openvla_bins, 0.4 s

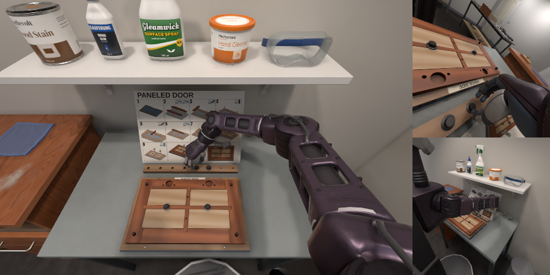R -40 106 673, -1 67 74, -86 37 -34, 24, tips 12 21 104, 20 57 105, 5 57 106, -8 34 55, -18 33 50. Base. Camera 619, 0 -67 -74

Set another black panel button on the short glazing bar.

129 135 136 130 129 127 75 128 128 128 128 128 128 128 128 128 128 128 128 128 128 128 128 128 128
